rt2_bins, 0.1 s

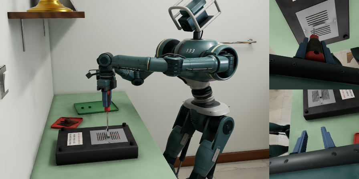R 443 -282 230, 20 74 -65, 97 -26 1, 36. L 598 36 239, 1 0 -100, -77 -63 -1, 31. Base. Camera 1178 1298 659, -49 -84 -25, -86 50 -1

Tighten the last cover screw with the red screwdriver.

0 128 128 128 128 128 128 171 125 119 128 127 129 169 254 128 128 128
